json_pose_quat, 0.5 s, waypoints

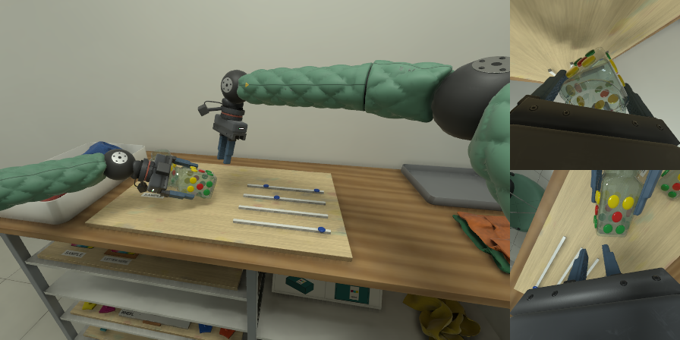R 734 324 981, -18 17 -97, 57 82 4, 27. L 698 425 901, 54 -74 -41, 79 28 54, 100. Camera 148 36 1264, 85 27 -45, 31 -95 0
{"right": {"position": [0.734, 0.324, 0.981], "rotation": [0.109, -0.293, -0.948, -0.055], "gripper": 0.027}, "left": {"position": [0.698, 0.425, 0.901], "rotation": [0.538, 0.595, 0.591, -0.083], "gripper": 0.100}}

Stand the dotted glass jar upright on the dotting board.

{"right": {"position": [0.748, 0.219, 0.991], "rotation": [0.028, -0.022, -0.999, -0.013]}, "left": {"position": [0.696, 0.427, 0.912], "rotation": [0.385, 0.427, 0.797, -0.183], "gripper": 0.090}}
